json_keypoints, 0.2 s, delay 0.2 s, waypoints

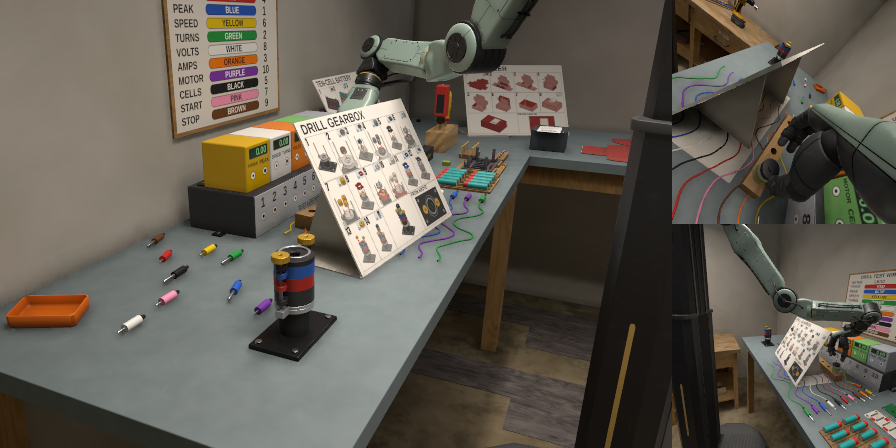R 597 -25 129, 0 0 -100, -30 95 0, 52, tips 19 21 149, 31 92 150, 8 91 150, -13 48 80. Base. Camera -361 983 443, 68 -66 -34, -69 -72 1
{"arm": {"points": [596.2, -25.7, 249.3, 607.6, -59.7, 129.2, 585.8, 8.7, 129.3], "thumb": [19.0, 20.5, 148.5], "index": [30.6, 91.5, 149.7], "middle": [8.0, 91.4, 150.1], "ring": [-13.3, 48.1, 79.8]}, "base": [0.0, 0.0, 0.000]}

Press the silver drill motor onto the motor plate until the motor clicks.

{"arm": {"points": [598.6, -25.2, 228.2, 610.2, -59.2, 108.3, 588.6, 9.2, 108.2], "thumb": [19.1, 21.1, 148.5], "index": [30.6, 90.8, 149.6], "middle": [8.0, 91.3, 150.2], "ring": [-13.2, 48.1, 79.0]}, "base": [0.2, 0.0, 0.000]}
